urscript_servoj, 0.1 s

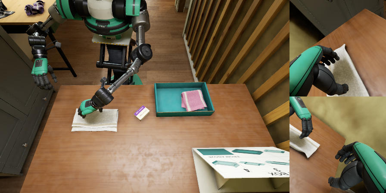R joints 41 55 -29 124 44 -66 36, 534 -172 152, 24 16 -96, 93 23 27, 50, tips 15 14 124, 21 79 125, 4 80 125, -13 80 121, -27 82 110. L joints 74 16 -49 51 85 -80 -56, 618 56 66, -8 -4 -100, -18 98 -3, 67, tips 15 -6 124, 21 -88 125, 4 -87 125, -13 -88 121, -27 -86 110. Torso joints 231. Base. Camera 941 390 774, -54 -8 -84, -15 99 0
servoj([0.7102, 0.9550, -0.5000, 2.1683, 0.7750, -1.1494, 0.6219]) # right
rq_move(122) # right
set_thumb([0.015, 0.014, 0.124]) # right
set_index([0.021, 0.079, 0.125]) # right
set_middle([0.004, 0.080, 0.125]) # right
set_ring([-0.013, 0.080, 0.121]) # right
set_little([-0.027, 0.082, 0.110]) # right
servoj([1.2891, 0.2750, -0.8634, 0.8824, 1.4882, -1.3943, -0.9697]) # left
rq_move(78) # left
set_thumb([0.015, -0.006, 0.124]) # left
set_index([0.021, -0.088, 0.125]) # left
set_middle([0.004, -0.087, 0.125]) # left
set_ring([-0.013, -0.088, 0.121]) # left
set_little([-0.027, -0.086, 0.110]) # left
set_torso([0.231])
set_base([0.000, 0.000, 0.0000])

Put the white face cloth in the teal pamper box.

servoj([0.7279, 0.9754, -0.4820, 2.1662, 0.8263, -1.1755, 0.6044]) # right
rq_move(115) # right
set_thumb([0.015, 0.013, 0.124]) # right
set_index([0.021, 0.080, 0.125]) # right
set_middle([0.004, 0.081, 0.125]) # right
set_ring([-0.013, 0.081, 0.121]) # right
set_little([-0.028, 0.083, 0.110]) # right
servoj([1.2790, 0.2552, -0.8667, 0.8428, 1.4814, -1.3784, -1.0094]) # left
rq_move(72) # left
set_thumb([0.015, -0.005, 0.124]) # left
set_index([0.021, -0.089, 0.125]) # left
set_middle([0.004, -0.089, 0.125]) # left
set_ring([-0.013, -0.089, 0.121]) # left
set_little([-0.028, -0.091, 0.109]) # left
set_base([0.000, 0.000, 0.0001])
